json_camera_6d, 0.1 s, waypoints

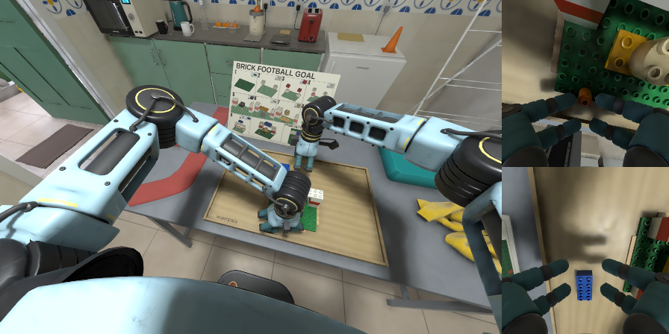R 182 -12 619, 0 62 79, -20 77 -60, 38, tips 19 -27 111, 19 27 112, -19 27 112, -19 -27 112. L 88 185 527, 1 61 80, 100 -1 0, 21, tips 19 19 108, 19 -19 108, -19 -13 108, -19 13 108. Base. Camera 547, 0 -61 -79
{"right": {"position": [0.182, -0.012, 0.619], "rotation": [0.980, 0.157, -0.126, -0.201, 0.773, -0.602], "gripper": 0.038, "thumb": [0.019, -0.027, 0.111], "index": [0.019, 0.027, 0.112], "middle": [-0.019, 0.027, 0.112], "ring": [-0.019, -0.027, 0.112]}, "left": {"position": [0.088, 0.185, 0.527], "rotation": [-0.005, -0.795, 0.606, 1.000, -0.009, -0.004], "gripper": 0.021, "thumb": [0.019, 0.019, 0.108], "index": [0.019, -0.019, 0.108], "middle": [-0.019, -0.013, 0.108], "ring": [-0.019, 0.013, 0.108]}, "base": [0.000, 0.000, 0.000]}

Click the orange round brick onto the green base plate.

{"right": {"position": [0.130, -0.018, 0.634], "rotation": [0.980, 0.160, -0.123, -0.201, 0.777, -0.597], "gripper": 0.037, "thumb": [0.019, -0.027, 0.111], "index": [0.019, 0.027, 0.111], "middle": [-0.019, 0.027, 0.111], "ring": [-0.019, -0.026, 0.111]}, "left": {"position": [0.075, 0.153, 0.507], "rotation": [-0.006, -0.792, 0.611, 1.000, -0.008, -0.001], "gripper": 0.038, "thumb": [0.019, 0.030, 0.114], "index": [0.019, -0.031, 0.115], "middle": [-0.019, -0.030, 0.113], "ring": [-0.019, 0.030, 0.114]}, "base": [0.000, 0.000, 0.000]}
